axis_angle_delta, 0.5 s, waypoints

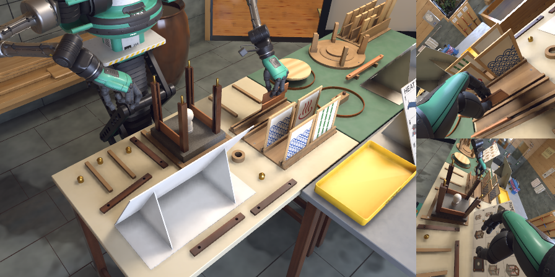R 433 -278 323, -1 0 -100, 41 91 -1, 38, tips 15 21 124, 24 73 125, 6 73 125, -10 40 66, -21 39 59. L 508 303 134, 0 0 -100, -100 -1 0, 0, tips 15 -38 124, 24 -53 126, 6 -54 125, -10 -41 56, -22 -41 51. Base. Camera 1241 -667 980, -55 49 -67, 66 75 1

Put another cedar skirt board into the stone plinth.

right position: 0.0 0.0 0.0; gripper: 3.8; thumb: 0.0 0.0 0.0; index: 0.0 0.0 -0.1; middle: -0.1 0.0 -0.1; ring: 0.0 0.0 0.0; little: 0.0 0.0 0.0
left position: -5.0 -10.2 9.5; rotation: -0.59 0.81 -0.03 0.3; gripper: 0.0; thumb: 0.2 -1.6 -0.6; index: -0.3 1.0 -0.4; middle: -0.1 0.7 -0.4; ring: 0.0 -0.2 -0.1; little: 0.1 0.1 0.1
base: 0.0 0.0 0.0
